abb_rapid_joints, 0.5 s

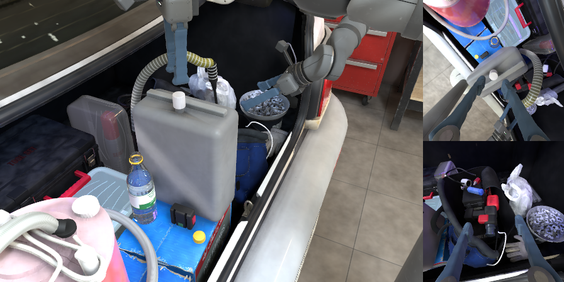R joints 36 66 -80 121 19 -83 -56, 495 -380 345, 72 -28 -63, -32 -95 4, 104. L joints 98 -10 -103 39 -108 105 -136, 641 -77 568, 1 0 -100, 49 -87 0, 40. Camera 440 584 922, 15 -77 -62, -98 -19 0
T_ROB_R: MoveAbsJ [35.7,66.0,-80.1,120.8,18.7,-83.3,-56.5], vmax, fine, tool0;
T_ROB_R: g_MoveTo 104.0;
T_ROB_L: MoveAbsJ [97.5,-9.7,-102.6,39.3,-107.9,105.0,-135.7], vmax, fine, tool0;
T_ROB_L: g_MoveTo 40.3;

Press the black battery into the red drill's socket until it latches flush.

T_ROB_R: MoveAbsJ [43.1,56.0,-77.0,104.9,38.6,-78.8,-66.7], vmax, fine, tool0;
T_ROB_L: MoveAbsJ [98.0,-0.4,-98.8,55.2,-113.1,107.2,-102.7], vmax, fine, tool0;
T_ROB_L: g_MoveTo 78.3;
